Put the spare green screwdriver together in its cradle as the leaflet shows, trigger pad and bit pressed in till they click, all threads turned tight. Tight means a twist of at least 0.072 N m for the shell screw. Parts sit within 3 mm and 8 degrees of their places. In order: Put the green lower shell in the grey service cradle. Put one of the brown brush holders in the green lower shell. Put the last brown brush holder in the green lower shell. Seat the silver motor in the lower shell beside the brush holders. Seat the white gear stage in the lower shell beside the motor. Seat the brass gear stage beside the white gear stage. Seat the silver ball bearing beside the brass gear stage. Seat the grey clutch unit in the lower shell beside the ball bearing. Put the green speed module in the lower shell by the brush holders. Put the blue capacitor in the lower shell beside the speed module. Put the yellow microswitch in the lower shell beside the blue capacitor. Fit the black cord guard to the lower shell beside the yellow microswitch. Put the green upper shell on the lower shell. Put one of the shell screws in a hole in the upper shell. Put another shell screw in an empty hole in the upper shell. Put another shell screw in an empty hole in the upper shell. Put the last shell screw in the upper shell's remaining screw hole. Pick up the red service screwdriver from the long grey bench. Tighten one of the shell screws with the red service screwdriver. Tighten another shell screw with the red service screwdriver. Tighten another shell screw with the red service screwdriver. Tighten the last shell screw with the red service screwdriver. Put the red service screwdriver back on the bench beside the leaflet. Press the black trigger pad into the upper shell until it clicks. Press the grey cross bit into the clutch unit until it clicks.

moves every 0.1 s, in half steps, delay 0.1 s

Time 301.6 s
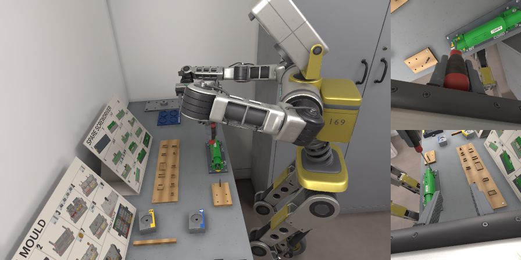C531 R480641539496547412400500505050e551614568 L508645474500600500553500585029e499572405

L498500499500378500500
L499498502500378500500
L499498502500378500500e511474509
L498500499500378500500
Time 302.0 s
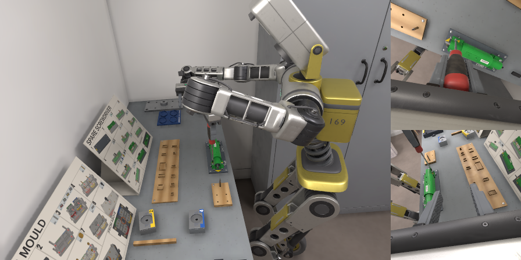C531 R480641539496547412400500505050e551614567 L508645475500600500466500594029e500567406

L498500499500378500500
L500500500500380500500e515472511
L500498500500380500500
L500498500500378500500
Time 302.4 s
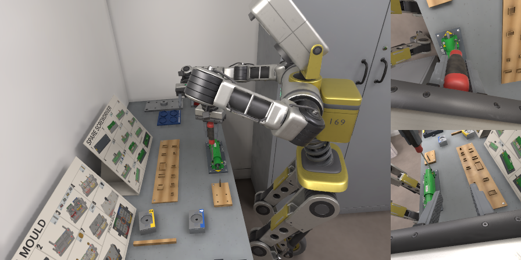C531 R479641539496547412400500505050e551614567 L508645475500600500405500532029e503561408

L498500499500378500500e520468515
L498500499498378499500
L500498500498378499500
L501500498499378502500
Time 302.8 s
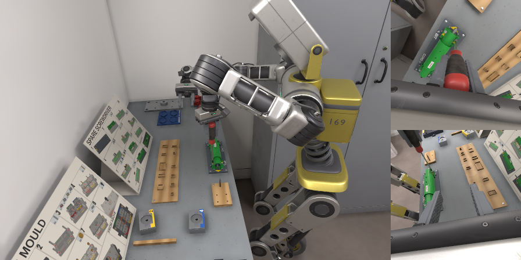C531 R480641539496547412400500505050e551614567 L507645475501600500416501446029e507555411

L501500498499380502500e531462524
L501500498500382500500
L500498500500392500500
L500500500500408500500
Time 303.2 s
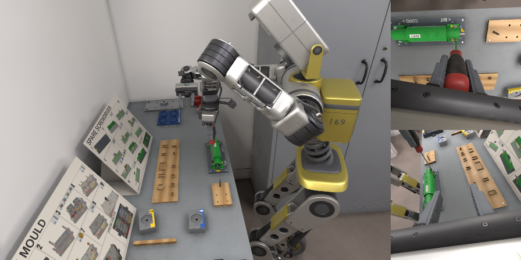C531 R480641539496547412400500505050e551614567 L508645474500600500489500401029e513548416

L500508500500444500500
L501516498500486500500e492510503
R500500500 L500512500500534500500e473526486
L500504500500574500500
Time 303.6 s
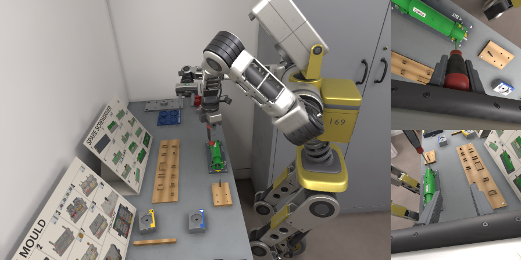C531 R480641539496547412400500505050e551614567 L508647474500600500531500405029e515546419

L500504500500602500500
L500504500500618500500
L500504500501624498500
L498504499501624498500
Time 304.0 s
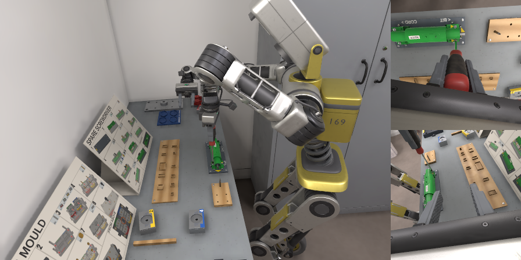C531 R480641539496547412400500505050e551614568 L508647474500600500465500406029e509552414

L500506500501624498500e479534484
L500506500500624500500
L500504500500624500500
L500504500500624500500
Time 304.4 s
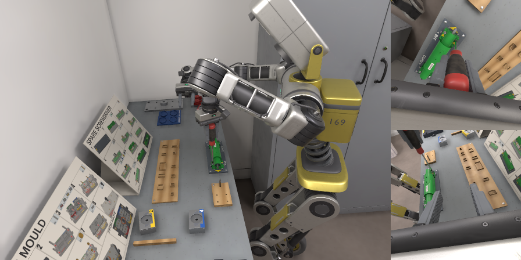C531 R480641539496547412400500505050e551614568 L508647475500600500405500469029e505559411

L500504500500624500500e484530491
L500504500500624500500
L500504500501624498500
L500504500501624498500e490526493
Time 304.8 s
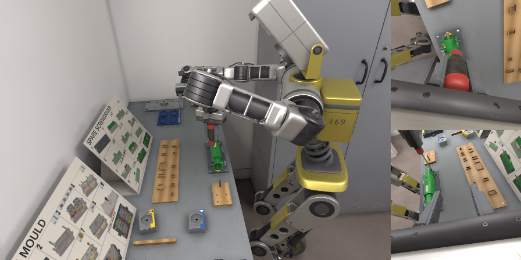C531 R480641539496547412400500505050e551614568 L508647475500600500416500555029e501565408

L500504500500624500500
L500504500500624500500
L501506498501624498500e491524492
L499506497501624498500
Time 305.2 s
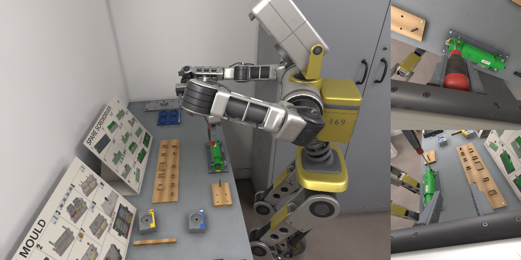C531 R480641539496547412400500505050e551614568 L508647475500600499490501600029e499570407

L501504498501624498500
L500504500500622500500e494520493
L500506500500612500500
L500504500501594498500
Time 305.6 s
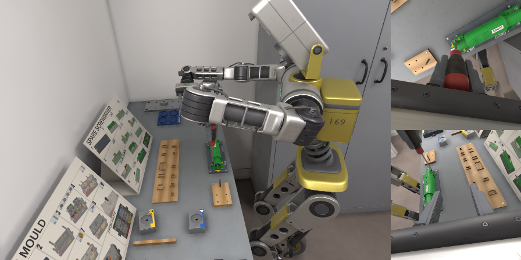C531 R480641539496547412400500505050e551614568 L508647474500600500571500570029e498574405

L498504499501556498500
L501504498501522498500
hold
L500504500
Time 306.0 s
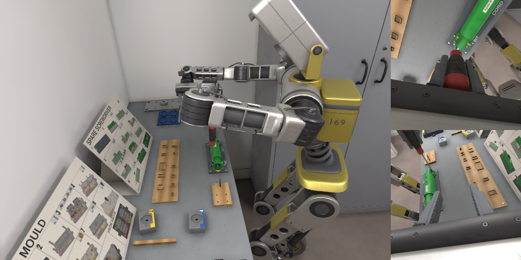C531 R480641539496547412400500505050e551614568 L508647474500600500594500533029e497576405

hold
L500496500
L501488498500496500500
L500488500500464500500e504484500
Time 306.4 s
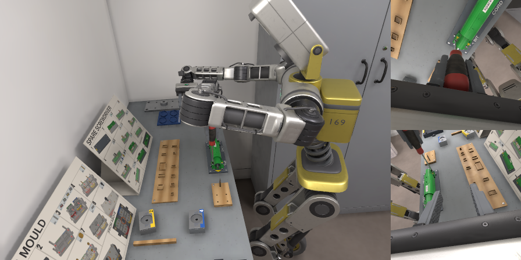C531 R480641539496547412400500505050e551614568 L508647474500600500594500533029e497576405

L500494500500428500500e505480502
L499500502500400500500
L501500503500386500500
L500500500500380500500e507478503
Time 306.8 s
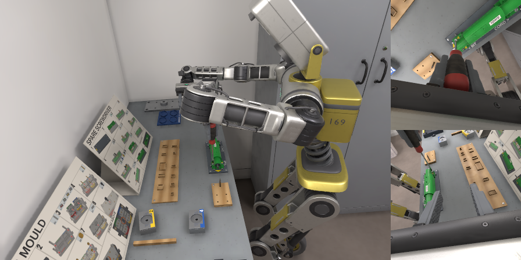C531 R480641539496547412400500505050e551614568 L508645474500600500570500572029e498573405

L499498502500378500500
L499498502499378502500
L499500502499378502500e509476508
L500500500500378500500
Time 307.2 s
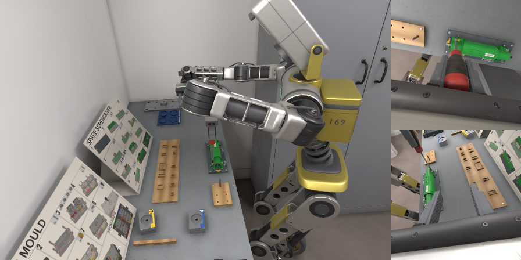C531 R480641539496547412400500505050e551614568 L508645475500600500488500599029e500569406

L500498500500378500500
L498500499500378500500e512472507
L498500499500380500500
L498500499500380500500
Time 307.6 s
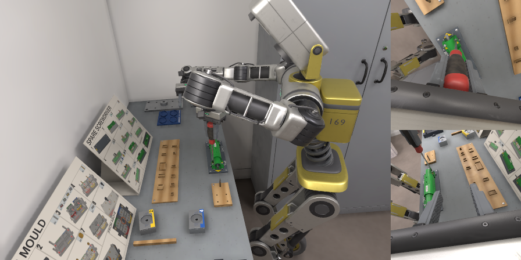C531 R480641539496547412400500505050e551614568 L508645475500600500415500552029e502564408

L498500499500378500500e519470512
L498498499500378500500
L500498500499378502500
L500498500499378502500
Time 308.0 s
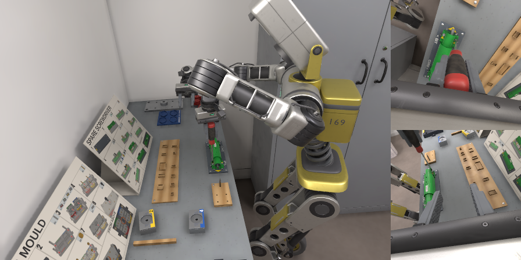C531 R480641539496547412400500505050e551614568 L507645475501600500406501466029e506557410

L501500498500380500500e524464519
L501500498500380500500
L501500498500380500500
L500500500500390500500
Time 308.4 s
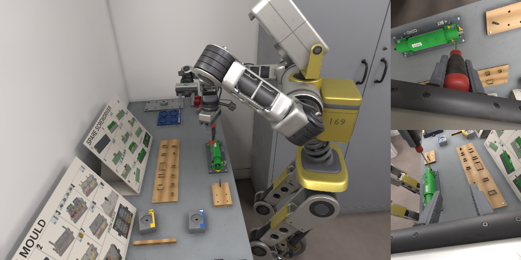C531 R480641539496547412400500505050e551614568 L507645474500600500467500405029e511550414

L500500500500408500500
L500508500500446500500
L501514498500486500500
L501512498498534499500
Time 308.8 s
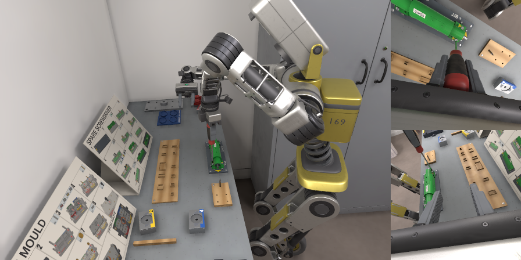C531 R480641539496547412400500505050e551614567 L507646474500600500531500405029e515545418

L500506500500574500500
L500506500500602500500
L500506500500616500500e472532479
L497506501500622500500
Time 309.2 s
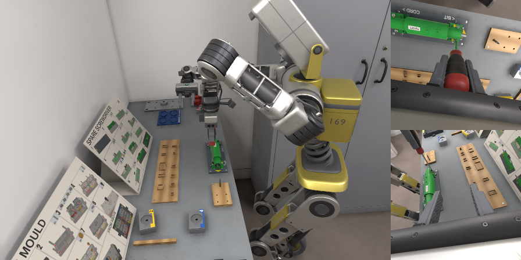C531 R480641539496547412400500505050e551614567 L508647474500600500487500401029e511549416

L497506501501624498500
L500506500501624498500
L500506500500624500500e480532485
L500506500500624500500
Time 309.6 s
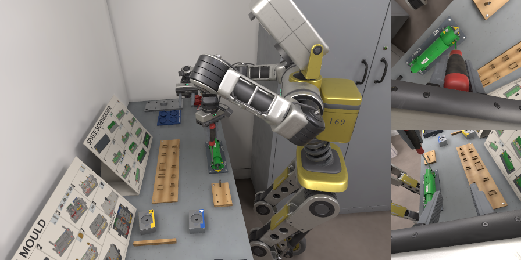C531 R480641539496547412400500505050e551614568 L508647475500600500415500448029e506557412

L500506500500624500500
L500506500501624498500e484530486
L500506500501624498500
L500506500500624500500
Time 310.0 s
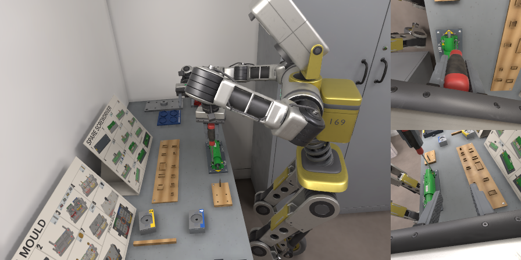C531 R480641539496547412400500505050e551614568 L508647475500600500406500534029e502563409

L501506498500624500500e487526490
L501506498501624498500
L501506498501624498500
L501506498501624498500e492524492
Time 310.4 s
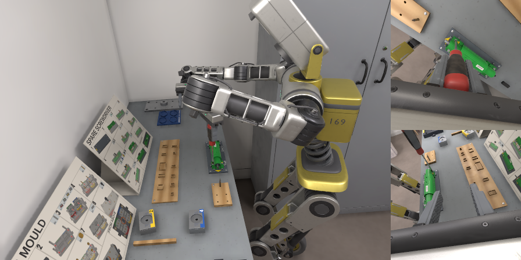C531 R480641539496547412400500505050e551614568 L508647475500600500468500595029e500568407

L499506497501624498500
L500506500500624500500
L501506498500622500500e493522497
L499506497501612498500
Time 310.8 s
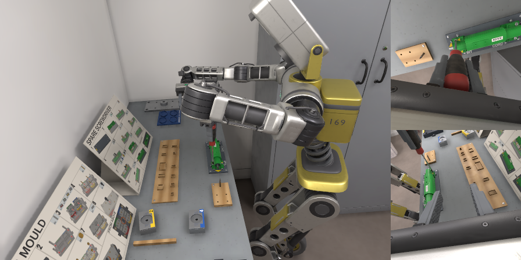C531 R480641539496547412400500505050e551614568 L508647474500600500554500584029e498573406

L498506499501594498500
L500506500500558500500
hold
hold
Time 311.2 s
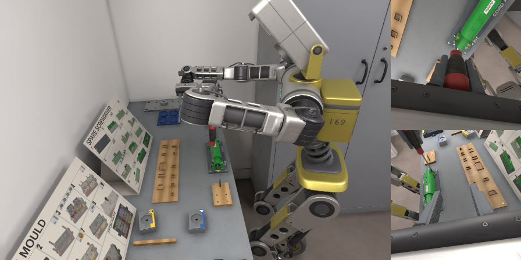C531 R480641539496547412400500505050e551614568 L508647474500600500594500534029e497576405

hold
L500496500
L500488500501496498500
L500488500501464498500e505484498
L500494500500426500500
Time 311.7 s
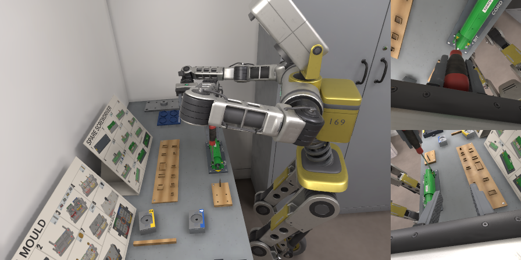C531 R480641539496547412400500505050e551614568 L508646474500600500594500534029e498575405

L499498502499400502500
L500500500500386500500
L499500502500380500500e507478505
L499498502500378500500
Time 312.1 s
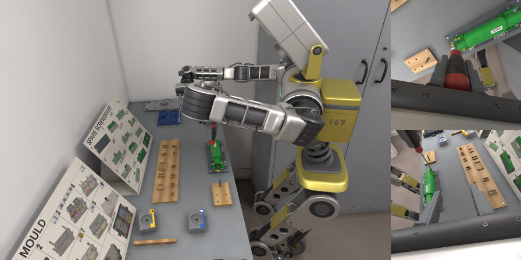C531 R480641539496547412400500505050e551614568 L508645474500600500552500585029e499572405

L499498502500378500500e509474508
L500500500500380500500
L500500500500380500500
L500500500500378500500e513474510
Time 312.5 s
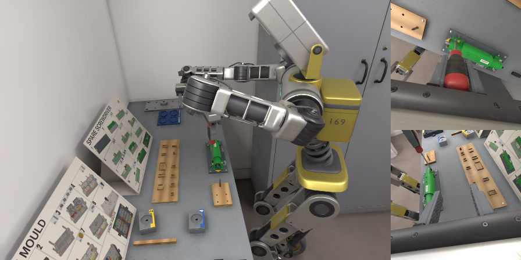C531 R480641539496547412400500505050e551614568 L508645475500600500466500594029e501567407

L497500501500378500500
L497498501500378500500
L498498499500378500500e517470512
L498500499499378502500
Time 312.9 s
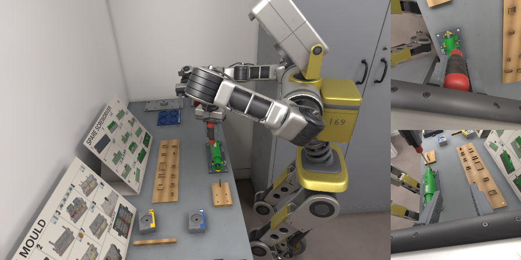C531 R480641539496547412400500505050e551614568 L508645475501600500405501532029e503562409

L500500500499378502500
L500500500500380500500e521468516
L501500498500380500500
L501498498500378500500
